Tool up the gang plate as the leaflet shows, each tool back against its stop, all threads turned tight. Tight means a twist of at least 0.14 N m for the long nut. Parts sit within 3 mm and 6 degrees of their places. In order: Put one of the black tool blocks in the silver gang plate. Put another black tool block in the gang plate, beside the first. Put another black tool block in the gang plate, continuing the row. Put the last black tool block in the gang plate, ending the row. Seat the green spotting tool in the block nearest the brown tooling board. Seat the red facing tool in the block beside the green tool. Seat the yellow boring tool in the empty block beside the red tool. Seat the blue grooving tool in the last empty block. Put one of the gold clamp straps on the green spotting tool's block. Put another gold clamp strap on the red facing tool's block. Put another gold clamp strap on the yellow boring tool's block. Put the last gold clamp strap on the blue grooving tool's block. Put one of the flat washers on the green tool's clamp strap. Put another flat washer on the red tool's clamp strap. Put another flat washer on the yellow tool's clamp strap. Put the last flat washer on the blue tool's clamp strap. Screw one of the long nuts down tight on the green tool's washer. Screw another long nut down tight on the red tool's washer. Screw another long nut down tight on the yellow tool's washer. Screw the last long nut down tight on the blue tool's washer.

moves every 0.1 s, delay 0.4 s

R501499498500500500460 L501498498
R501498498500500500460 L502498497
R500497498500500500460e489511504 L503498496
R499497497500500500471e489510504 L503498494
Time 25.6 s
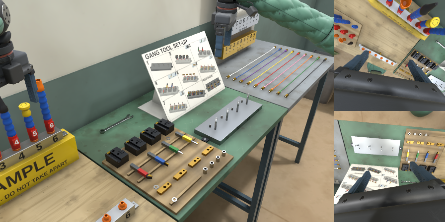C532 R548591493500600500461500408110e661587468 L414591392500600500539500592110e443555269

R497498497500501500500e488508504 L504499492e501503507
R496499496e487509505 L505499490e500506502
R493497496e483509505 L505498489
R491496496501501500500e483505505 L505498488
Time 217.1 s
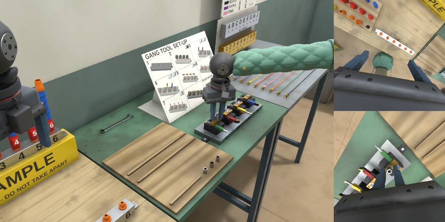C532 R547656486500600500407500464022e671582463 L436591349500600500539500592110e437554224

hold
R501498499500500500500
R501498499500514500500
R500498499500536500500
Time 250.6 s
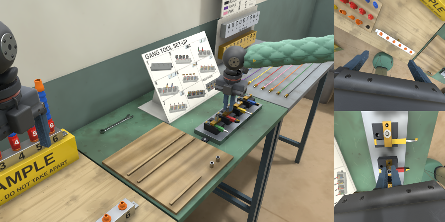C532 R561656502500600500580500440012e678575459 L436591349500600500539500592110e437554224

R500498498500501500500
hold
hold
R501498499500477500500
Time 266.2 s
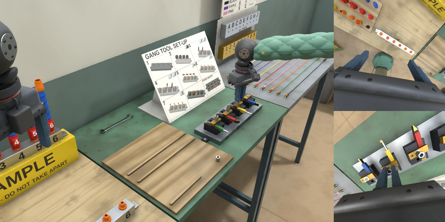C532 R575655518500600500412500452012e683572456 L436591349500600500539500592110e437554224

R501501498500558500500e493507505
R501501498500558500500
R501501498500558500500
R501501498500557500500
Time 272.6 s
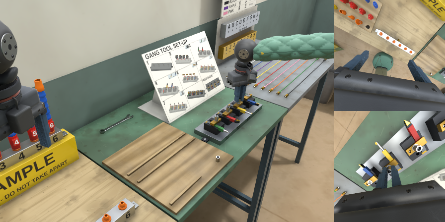C532 R575655518500600500404500472012e683572456 L436591349500600500539500592110e437554223

R501498498500556500500
R500498498500557500500
R500498498500557500500e493506505
R500498498500557500500
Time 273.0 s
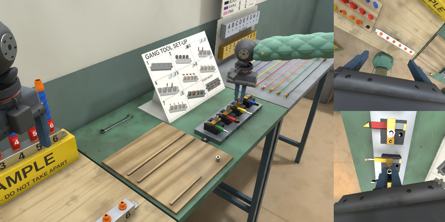C532 R575655518500600500414500552012e683572456 L436591349500600500539500592110e437554223

R501498498500557500500
R501498498500557500500e493506505
R501498499500556500500
R500498499500556500500
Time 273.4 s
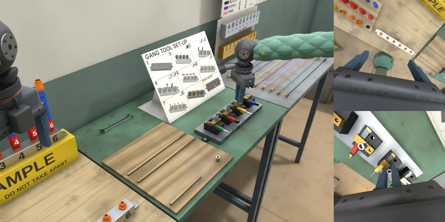C532 R575655518500600500480500598012e682571456 L436591349500600500539500592110e437554223

R500498499500557500500
R500498499500556500500e495507504
R501498499500557500500
R501498499500557500500
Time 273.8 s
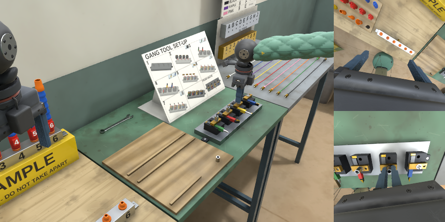C532 R575655518500600500559500581012e682571456 L436591349500600500539500592110e437554223

R501498499500556500500
R501498499500557500500
R501498499500557500500e494508505
R501498499500556500500
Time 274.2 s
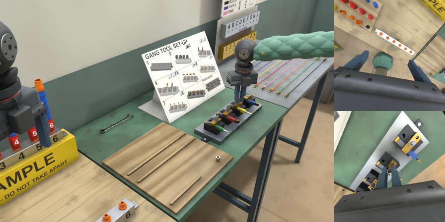C532 R575656518500600500600500510012e682570456 L436591349500600500539500592110e437555224

R501498499500556500500
R501498499500554499510
R501498499500536499500
R501498499500514500500
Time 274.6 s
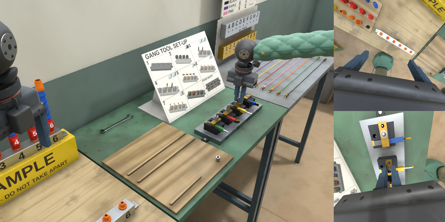C532 R575656518500600500574500433012e682569456 L436591349500600500539500592110e437554224

hold
hold
R500498498
hold
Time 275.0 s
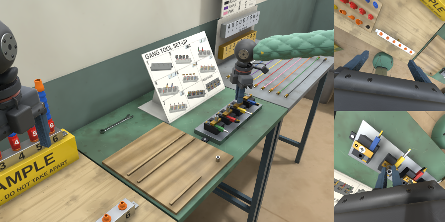C532 R575656518500600500513500401022e681568456 L436591349500600500539500592110e437554224

hold
hold
R501498499500478500500
R501498499500456500500e496510504
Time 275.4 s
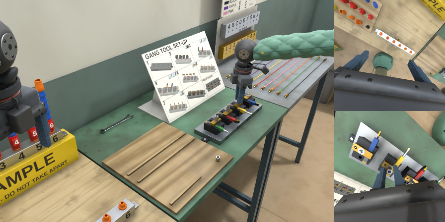C532 R575656518500600500511500401022e681568456 L436591349500600500539500592110e437554224

R501498499501447500500
R500498498501445500500
R501498498500446500500
R501498498500446500500
R501498499500445500500e495511505
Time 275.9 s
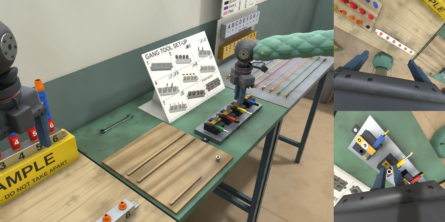C532 R575656518500600500540500409022e682569456 L436591349500600500539500592110e437554224

R500498499500447500500
R500498499500446500500
R500498499500446500500
R500498498500446500500
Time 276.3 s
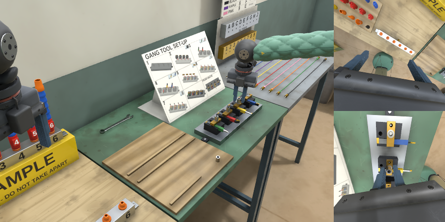C532 R575656518500600500594500467022e682569456 L436591349500600500539500592110e437554224

R501498498500446500500e496510504
R501498499500446500500
R500498499500445501500
R501499499500445500500
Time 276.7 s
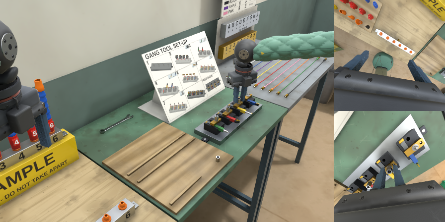C532 R575656518500600500589500545022e682570456 L436591349500600500539500592110e437554224

R501498498500446500500
R500498498500446500500
R500497499500446500500e494510505
R501498499500446500500
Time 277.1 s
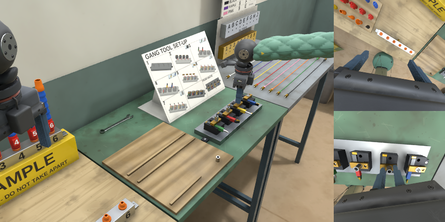C532 R575656518500600500530500595022e682571456 L436591349500600500539500592110e437554223

R501498499500446500500
R501498499500445500500
R500498499500446500500
R500498498500445500500e494510505
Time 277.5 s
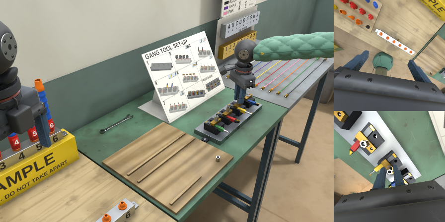C532 R575656518500600500453500588022e682571456 L436591349500600500539500592110e437554223

R501498498500446500500
R501497499500445500500
R501498499500446500478
R500498499500459500500
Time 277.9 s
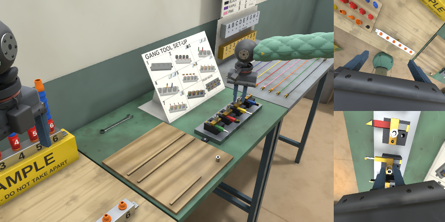C532 R575656518500600500404500527022e682572456 L436591349500600500539500592110e437554223

R501498499500481500500
hold
hold
R501498498500514500500
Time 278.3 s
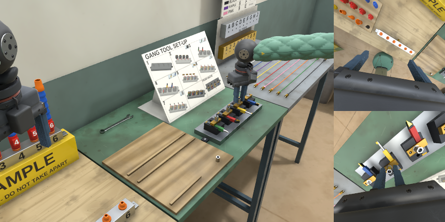C532 R575656518500600500413500450022e683572456 L436591349500600500539500592110e437554223

R501498498500535500500e493507505
R501498498500549500500
R501498498500554500500
R501498498500554500500
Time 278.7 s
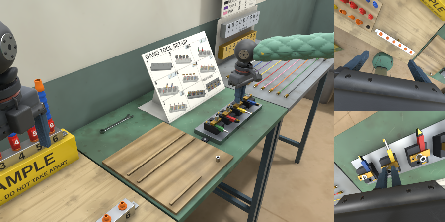C532 R575656518500600500423500436012e683572456 L436591349500600500539500592110e437554223

R501498498500554500500e493506505
R501498498500556500500
R501498498500555500500
R501498498500554500500
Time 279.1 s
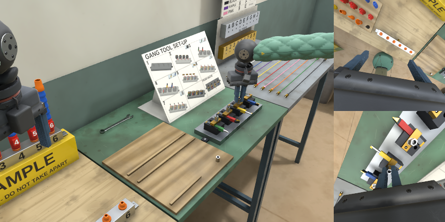C532 R575656518500600500400500495012e683572456 L436591349500600500539500592110e437554223

R501498498500555500500e494509505
R501498498500554500500
R501498498500554500500
R501498498500554500500
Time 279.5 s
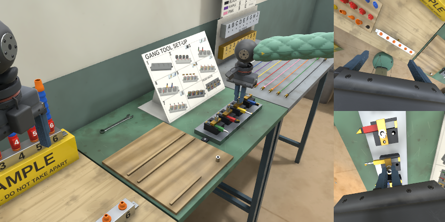C532 R575656518500600500426500568012e682571456 L436591349500600500539500592110e437554223

R501498498500554500500
R501498498500555500500
R501498498500553500500
R501498499500554500500e494509505
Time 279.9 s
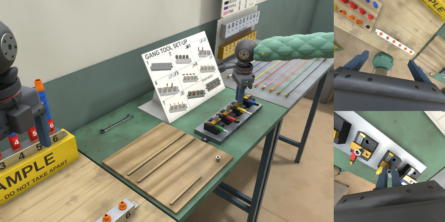C532 R575656518500600500498500600012e683571456 L436591349500600500539500592110e437554223

R501498499500554500500
R501498499500555500500
R501498498500554500500
R501498498500555500500
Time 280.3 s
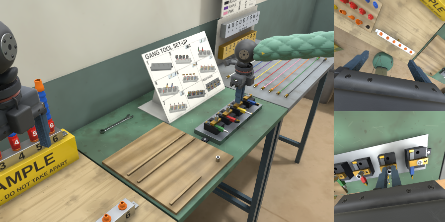C532 R575656518500600500571500571012e682570456 L436591349500600500539500592110e437554223

R501498498500555500500
R501498499500554500500e493506505
R501498499500555500500
R501498499500555500500
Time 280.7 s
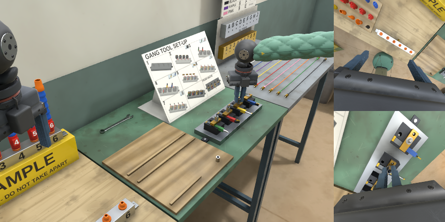C532 R575656518500600500600500499012e682570456 L436591349500600500539500592110e437554223

R501498499500554500500e493506505
R501498499500547500510
R501498499500529500500
hold
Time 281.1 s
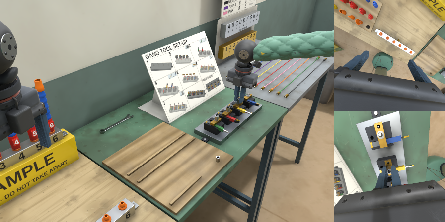C532 R575656518500600500569500427012e682569456 L436591349500600500539500592110e437554223

hold
R500498498
hold
hold
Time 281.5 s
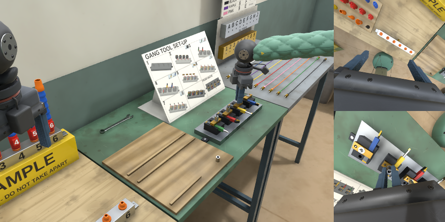C532 R575656518500600500512500401018e681568456 L436591349500600500539500592110e437554224

R501498499500477500500
R501498499500454500500e496509504
R501498499500445500500
R500498499500443500500
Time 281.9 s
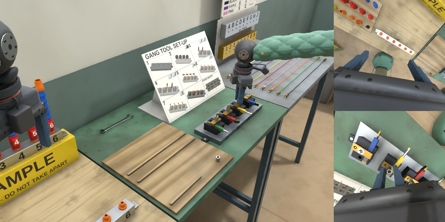C532 R575656518500600500511500401022e681568456 L436591349500600500539500592110e437554224

R501498498500443500500
R501498498500443500500e496509504
R500498499500444500500
R500498499500444501500
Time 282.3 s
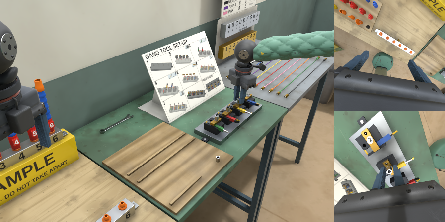C532 R575656518500600500560500420022e682569456 L436591349500600500539500592110e437554223

R501498499500444501500
R501498498500443500500e496509504
R500498498501443500500
R500498499500442500500
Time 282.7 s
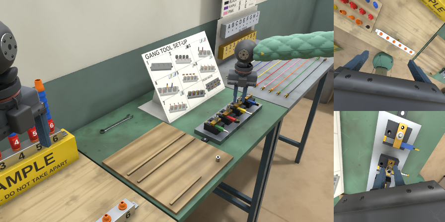C532 R575656518500600500600500491022e682570456 L436591349500600500539500592110e437554223

R501498499500443500500
R500498498500443500500e495508504
R500498498500445501500
R501498499500445500500
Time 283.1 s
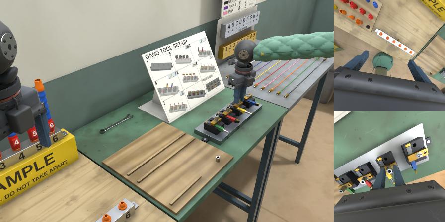C532 R575656518500600500574500568022e682571456 L436591349500600500539500592110e437554223

R501497499500443500500
R500498499500443500500e496510504
R500498499500444500500
R501498499500443500500
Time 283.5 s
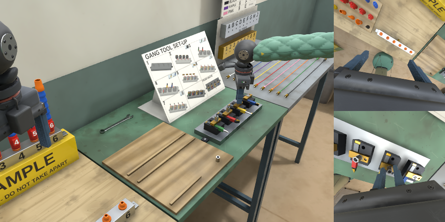C532 R575656518500600500500500600022e682571456 L436591349500600500539500592110e437555223

R501498499500443500500
R501498498500443500500
R500498498500444500500e494509505
R501498499500444500500
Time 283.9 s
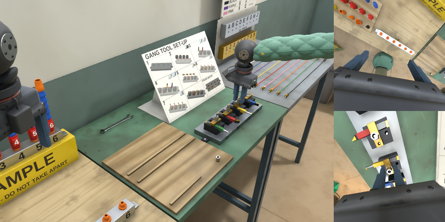C532 R575656518500600500426500567022e682572456 L436591349500600500539500592110e437555224

R500498499500445500478
R501498499500462500500
R501498499500485500500
hold
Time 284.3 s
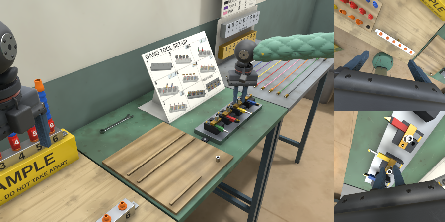C532 R575656518500600500401500489022e683572456 L436591349500600500539500592110e437554223

R501498499500501500500
R501498499500519500500
R501498498500541500500e493507505
R501498498500553500500
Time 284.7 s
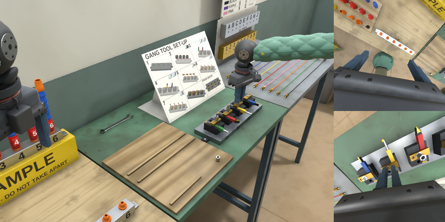C532 R575656518500600500421500439012e683572456 L436591349500600500539500592110e437554224

R501498498500556500500
R501498498500556500500
R501498498500556500500e493507505
R501498498500557500500
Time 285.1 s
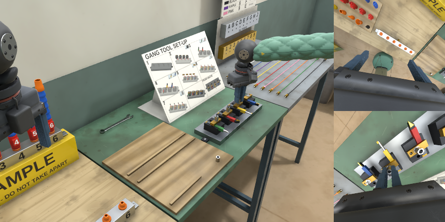C532 R575656518500600500406500465012e683572456 L436591349500600500539500592110e437554223

R501498498500556500500
R501498498500556500500
R501498498500557500500
R501498498500557500500e494508505
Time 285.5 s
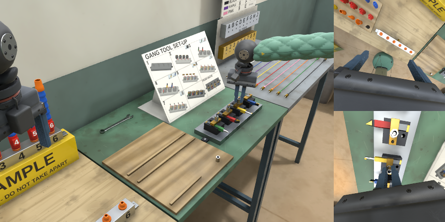C532 R575656518500600500411500545012e683572456 L436591349500600500539500592110e437554223

R501498498500557500500
R501498498500557500500
R501498498500558500500
R501498498500556500500
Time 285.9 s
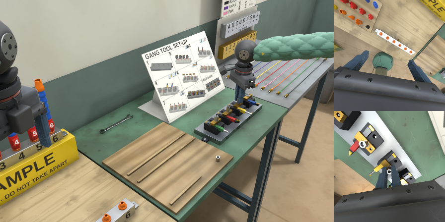C532 R575656518500600500473500596012e682571456 L436591349500600500539500592110e437554223

R501498498500556500500
R501498498500557500500e493507505
R501498498500556500500
R501498498500555500500
